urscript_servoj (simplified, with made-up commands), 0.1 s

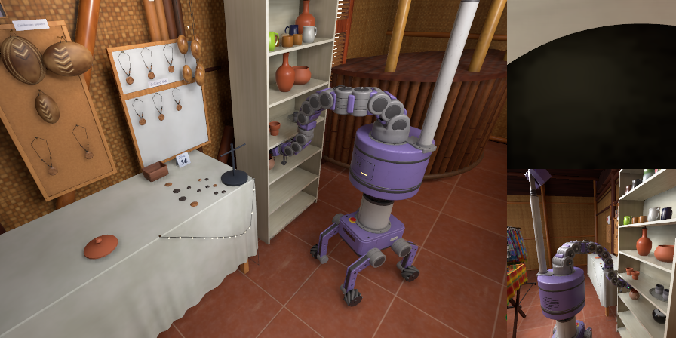R joints 23 31 25 20 -12 -21 3, 414 -591 673, 43 -83 -35, -88 -47 1, 23. Torso joints 43. Base. Camera 1038 889 1521, -29 -80 -52, -93 36 -4
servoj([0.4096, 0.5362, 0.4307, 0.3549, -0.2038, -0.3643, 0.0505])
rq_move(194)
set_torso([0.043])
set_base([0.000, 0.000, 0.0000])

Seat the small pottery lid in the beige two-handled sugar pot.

servoj([0.4072, 0.5418, 0.4247, 0.3518, -0.1940, -0.3647, 0.0629])
rq_move(255)
set_base([0.000, 0.000, -0.0001])
